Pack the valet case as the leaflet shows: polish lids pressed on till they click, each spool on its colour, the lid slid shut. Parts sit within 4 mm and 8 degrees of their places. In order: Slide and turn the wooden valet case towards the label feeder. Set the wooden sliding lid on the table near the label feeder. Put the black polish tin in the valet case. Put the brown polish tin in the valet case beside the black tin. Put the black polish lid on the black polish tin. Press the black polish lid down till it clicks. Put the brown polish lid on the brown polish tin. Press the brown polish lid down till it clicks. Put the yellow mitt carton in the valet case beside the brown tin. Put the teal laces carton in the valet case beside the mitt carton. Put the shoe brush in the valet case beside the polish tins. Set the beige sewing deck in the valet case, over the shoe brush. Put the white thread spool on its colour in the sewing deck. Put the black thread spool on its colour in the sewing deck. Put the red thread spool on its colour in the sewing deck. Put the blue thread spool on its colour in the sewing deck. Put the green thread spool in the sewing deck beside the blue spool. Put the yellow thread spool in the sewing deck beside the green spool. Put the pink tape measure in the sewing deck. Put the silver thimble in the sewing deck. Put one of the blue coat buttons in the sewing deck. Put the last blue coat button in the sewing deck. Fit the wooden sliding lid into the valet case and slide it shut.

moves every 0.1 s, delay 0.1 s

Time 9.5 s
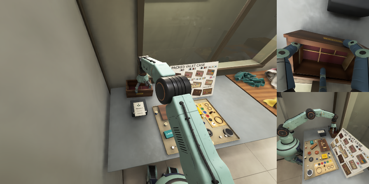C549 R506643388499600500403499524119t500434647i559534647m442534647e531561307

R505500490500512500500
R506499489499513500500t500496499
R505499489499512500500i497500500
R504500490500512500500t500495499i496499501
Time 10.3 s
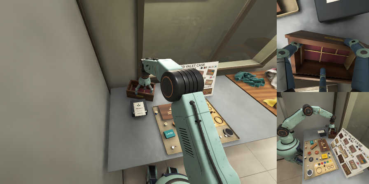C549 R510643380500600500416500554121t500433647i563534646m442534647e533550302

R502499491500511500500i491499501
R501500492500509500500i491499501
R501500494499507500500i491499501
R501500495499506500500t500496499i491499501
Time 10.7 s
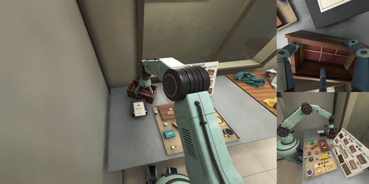C549 R511643376500600500424499565121t500432647i561534646m442534647e534546299

Ri491499501
R500499498500503500500i491499501
hold
Ri491499501
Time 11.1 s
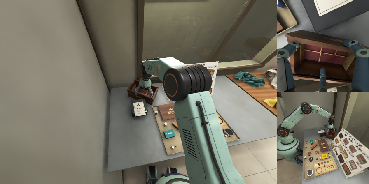C549 R511643375500600500427500569121t500431646i559534646m442534647e534546299

hold
Rt500498500
Ri492499502
hold
Rt500499500
hold
R502500499500503500500
R503500499500504499500
R503500498500504499500t500499499i491498501
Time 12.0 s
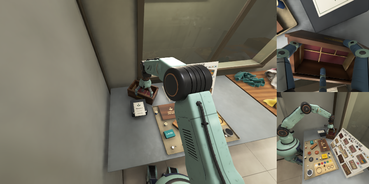C549 R511643375499600500428500570121t500431647i559535647m442534647e534545299

R503500498500504500500
hold
hold
hold
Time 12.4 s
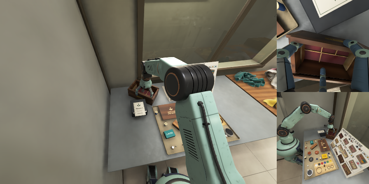C549 R512643374500600500431500572119t500433646i559534647m442534647e535545298

Rt500497500
Rt500501500i495499501m502499500
R499499500500500500500t500511500i499500500m510494500
R498499500500497500500i501500500
R498499500500495500500t500510500m510494500
R497499501500494500500t500505500m510494500
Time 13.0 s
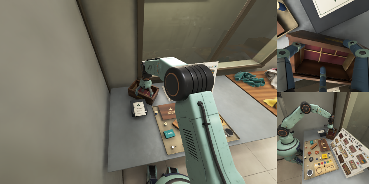C549 R511643374500600500429500570108t500441646i559534647m449530647e534545298

R497496501500493500500t500503500m510494500
R497493500500493500500t500503500m510494500
R502482498500492500500t500505500m510494500
R509470496500492500500t500506500m510494500
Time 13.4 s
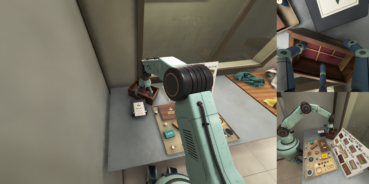C549 R510641374500600500422500563097t500446646i559534647m460523647e534545298

R525476489500490500500t500506500m511494500
R541493482500487500500t500505500m511494500
R550501479500485500500t500511500m510494500
R551502478500484500500t500511500m505497500
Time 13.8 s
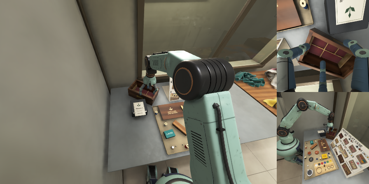C549 R521633370500600500413500550083t500453646i559534647m472516647e540536292

R549502479500484500500t500512500m504498500
R551502479499484500500t500512500
R551502478499484500500m501499499
R550502478500484499500t500507498i486492501m512493495
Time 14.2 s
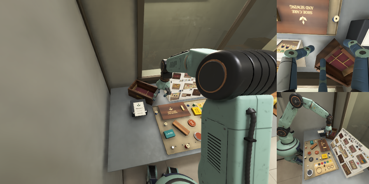C549 R543634361499600500404499527069t500467647i559534647m478513647e550528285

R550502478500484499500t500502500i498499500m500499500
R550502479500484500500t500503501i491495500m498501501
R550504479500484500500t500502501i492496499
R548506480500485499500
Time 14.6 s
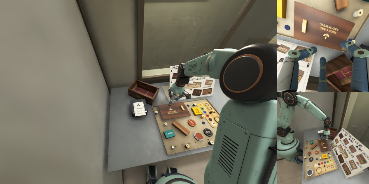C549 R566635351499600500400499502057t500473646i553531647m481511646e558523279

R539515484500488499500i491495500m499501500
R526525489500492499500i490494500
R513525494500495499500i490494500
R504518498i490494500
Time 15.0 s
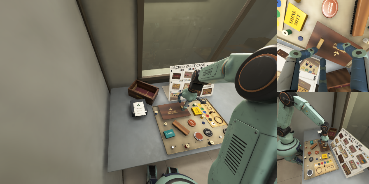C549 R582641344499600500401499484050t500475647i542524647m478512647e565524279

R501510500i490494500
R500504500i489494500
Ri489494500
Rt500507497i492495497m509495496
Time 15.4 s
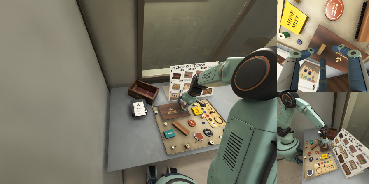C549 R584647343500600500402500482041t500475647i530517647m478513647e566526281

Rt500499500i498498500m501500500
Rt500499500i498498500m499501500
Rm496502502
Rt500499501
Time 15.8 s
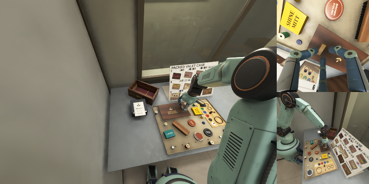C549 R584647343500600500402500482033t500476646i524513646m481511646e566526281

hold
hold
R501508501
R501516501
R501516501
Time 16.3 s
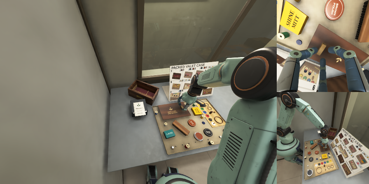C549 R584648344500600500402500482034t500475647i522512646m479512647e566527282

R500511500
R500506500
hold
hold
